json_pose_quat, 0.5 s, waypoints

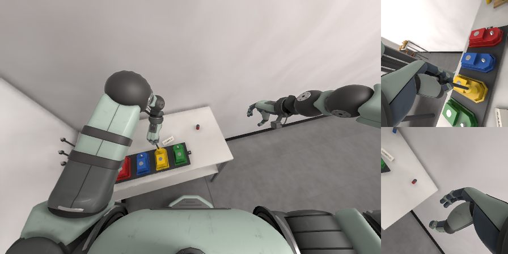R 450 -273 1131, 0 1 -100, 91 42 0, 43, tips 13 11 104, 20 67 106, 6 67 105, -8 34 55. L 430 177 975, 0 -2 -100, 97 -23 1, 0, tips 14 -36 103, 21 -46 105, 5 -40 102, -8 -36 48. Base. Head 0 56. Camera 126 -3 1554, 56 0 -83, 0 -100 0
{"right": {"position": [0.450, -0.273, 1.131], "rotation": [0.001, -0.540, -0.842, -0.003], "gripper": 0.043, "thumb": [0.013, 0.011, 0.104], "index": [0.020, 0.067, 0.106], "middle": [0.006, 0.067, 0.105], "ring": [-0.008, 0.034, 0.055]}, "left": {"position": [0.430, 0.177, 0.975], "rotation": [0.008, 0.785, 0.620, -0.003], "gripper": 0.000, "thumb": [0.014, -0.036, 0.103], "index": [0.021, -0.046, 0.105], "middle": [0.005, -0.040, 0.102], "ring": [-0.008, -0.036, 0.048]}, "base": [0.000, 0.000, 0.000], "head": [-0.002, 0.978]}

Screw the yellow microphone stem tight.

{"right": {"position": [0.450, -0.272, 1.131], "gripper": 0.044, "ring": [-0.008, 0.034, 0.056]}, "left": {"position": [0.429, 0.177, 0.974], "rotation": [0.009, 0.815, 0.580, -0.003], "thumb": [0.013, -0.039, 0.102], "index": [0.019, -0.041, 0.104], "middle": [0.005, -0.042, 0.103]}}
